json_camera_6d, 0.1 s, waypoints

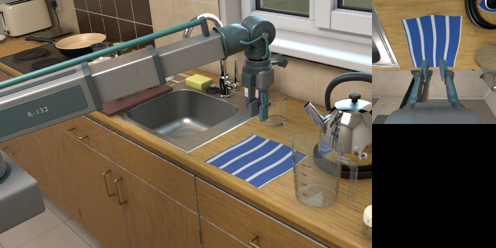R 195 -30 1275, 8 88 47, 65 31 -69, 26. Camera 1615, -10 -89 -45
{"arm": {"position": [0.195, -0.030, 1.275], "rotation": [0.754, -0.361, 0.548, 0.652, 0.312, -0.691], "gripper": 0.026}}

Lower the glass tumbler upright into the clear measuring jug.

{"arm": {"position": [0.237, -0.077, 1.341], "rotation": [0.753, -0.365, 0.547, 0.650, 0.282, -0.706], "gripper": 0.026}}
